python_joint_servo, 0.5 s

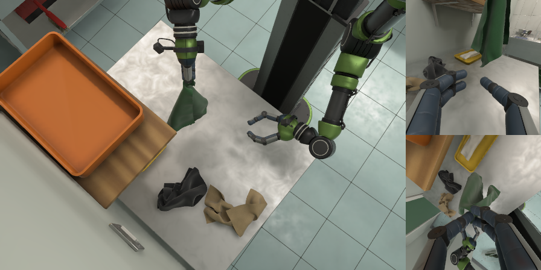R joints -3 -10 142 32 -86 151, 420 -121 1210, 17 17 -97, -70 -67 -24, 0, tips 0 -8 145, 12 3 147, -12 3 146. L joints 24 -20 86 67 -109 -21, 347 91 986, 60 -76 -26, -79 -62 0, 24, tips 0 21 146, 12 -20 147, -12 -20 146. Torso joints 842. Base. Camera 729 210 2141, -21 -19 -96, -66 75 0
right.servo_j([-0.058, -0.177, 2.482, 0.558, -1.507, 2.636])
right.gripper.move(0.000)
right.move_thumb(0.000, -0.008, 0.145)
right.move_index(0.012, 0.003, 0.147)
right.move_middle(-0.012, 0.003, 0.146)
left.servo_j([0.417, -0.344, 1.495, 1.177, -1.897, -0.365])
left.gripper.move(0.024)
left.move_thumb(0.000, 0.021, 0.146)
left.move_index(0.012, -0.020, 0.147)
left.move_middle(-0.012, -0.020, 0.146)
torso.move(0.842)
base.move(0.000, 0.000, 0.000)

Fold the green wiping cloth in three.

right.move_thumb(0.000, 0.017, 0.130)
right.move_index(0.012, -0.018, 0.135)
right.move_middle(-0.012, -0.015, 0.135)
left.servo_j([0.362, -0.338, 1.486, 1.207, -1.851, -0.349])
left.gripper.move(0.027)
left.move_thumb(0.000, 0.023, 0.146)
left.move_index(0.012, -0.022, 0.147)
left.move_middle(-0.012, -0.022, 0.146)
